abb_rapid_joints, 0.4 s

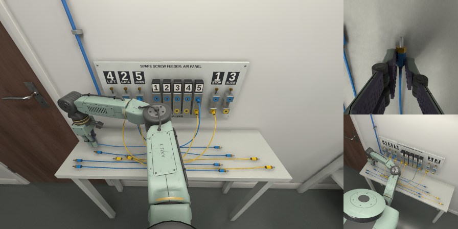R joints -2 95 -90 78 95 -90 -7, 683 402 36, 1 2 -100, 100 -5 1, 12. Torso joints 598. Base. Head 0 38. Camera 243 0 560, 79 0 -61, 0 -100 0
MoveAbsJ [-2.0,95.5,-89.9,77.8,95.1,-89.8,-7.3], vmax, fine, tool0;
g_MoveTo 12.0;
Set_torso [597.8];
Set_base [0.0,0.0,0.0];
Set_head [0.0,37.9];

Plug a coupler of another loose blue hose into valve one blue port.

MoveAbsJ [9.2,102.7,-84.1,88.3,102.4,-95.0,12.1], vmax, fine, tool0;
g_MoveTo 0.1;
Set_torso [598.8];
Set_base [0.1,0.0,0.0];
